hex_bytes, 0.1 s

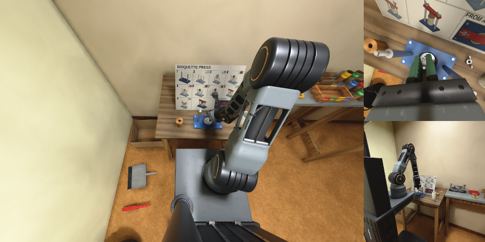R 172 655 402, -26 82 51, 88 -2 48, 12. Base. Head 0 62. Camera 1593, 0 88 47, 100 0 0

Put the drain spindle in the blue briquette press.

800800800800800800C1F800800800800800
